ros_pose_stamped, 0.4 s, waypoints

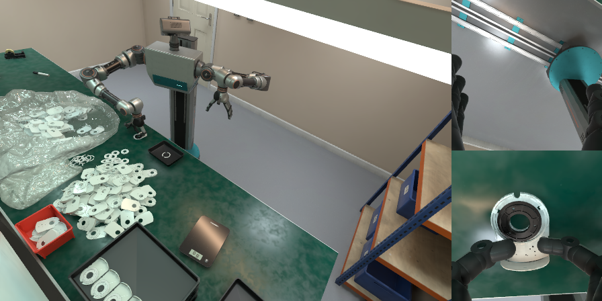R 442 -87 765, 0 0 -100, -40 -92 0, 20, tips 0 -20 129, 23 101 130, 0 18 131, -23 100 131. L 344 427 1040, 0 0 -100, 0 -100 0, 126, tips 0 76 145, 23 -74 147, 0 -74 147, -23 -74 147. Base. Camera 1559 676 1833, -74 -10 -66, -25 96 14
right_pose: {position: {x: 0.4422, y: -0.0873, z: 0.7646}, orientation: {x: -0.979, y: 0.203, z: 0.001, w: 0.001}}
right_gripper: {position: 0.0202}
right_thumb: {thumb_x: 0.0000, thumb_y: -0.0200, thumb_z: 0.1287}
right_index: {index_x: 0.0230, index_y: 0.1013, index_z: 0.1304}
right_middle: {middle_x: 0.0000, middle_y: 0.0179, middle_z: 0.1306}
right_ring: {ring_x: -0.0230, ring_y: 0.1002, ring_z: 0.1313}
left_pose: {position: {x: 0.3441, y: 0.4274, z: 1.0396}, orientation: {x: 1.000, y: 0.000, z: 0.000, w: 0.000}}
left_gripper: {position: 0.1261}
left_thumb: {thumb_x: 0.0000, thumb_y: 0.0757, thumb_z: 0.1449}
left_index: {index_x: 0.0230, index_y: -0.0741, index_z: 0.1465}
left_middle: {middle_x: 0.0000, middle_y: -0.0741, middle_z: 0.1465}
left_ring: {ring_x: -0.0230, ring_y: -0.0741, ring_z: 0.1465}
base: {forward: 0.0000, left: 0.0000, turn_left: 0.000}

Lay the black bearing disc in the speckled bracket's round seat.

right_pose: {position: {x: 0.4484, y: -0.0814, z: 0.7813}, orientation: {x: -0.979, y: 0.203, z: 0.001, w: 0.001}}
right_gripper: {position: 0.0204}
right_thumb: {thumb_x: 0.0000, thumb_y: -0.0199, thumb_z: 0.1289}
right_index: {index_x: 0.0230, index_y: 0.1028, index_z: 0.1289}
right_middle: {middle_x: 0.0000, middle_y: 0.0182, middle_z: 0.1307}
right_ring: {ring_x: -0.0230, ring_y: 0.1031, ring_z: 0.1286}
left_pose: {position: {x: 0.3443, y: 0.4275, z: 1.0395}, orientation: {x: 1.000, y: 0.000, z: 0.000, w: 0.000}}
base: {forward: 0.0000, left: 0.0002, turn_left: 0.000}
